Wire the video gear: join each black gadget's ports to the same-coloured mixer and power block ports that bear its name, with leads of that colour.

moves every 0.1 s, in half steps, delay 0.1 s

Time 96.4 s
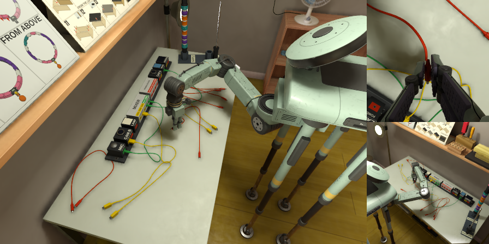C547 R493714451500600500549500413010e559670512

R460500637502540500500e535504517
R460502635502540502500e525504512
R460500635502542502500e515502507
R459500640502542502500e504504504
R459502640502542500500e494506498
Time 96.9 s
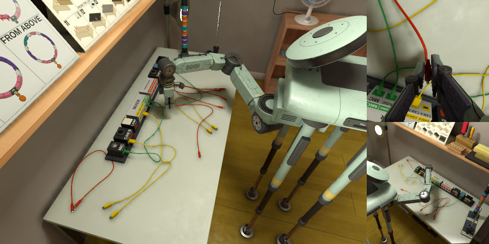C547 R483714487500600499515499401010e567670516

R458504638502540500500e483506493
R460508631502538500500e473508488
R461520625502530502500e463514487
R467536613502520502500e457518485
R475548596
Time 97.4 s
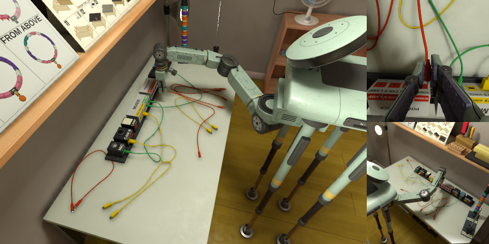C547 R474716522500600499481499402010e562672514

R486552573
R494544549
R498530528
R499516510502500500500
R498506502
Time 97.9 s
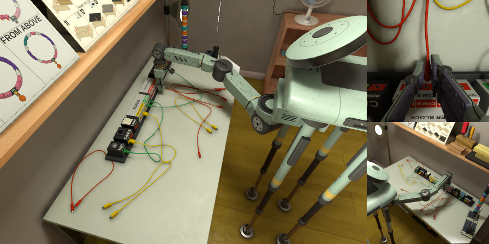C547 R471726540500600499476499403010e556678512

hold
hold
R498500498
R494500500500500502500
R490500501
R488500503
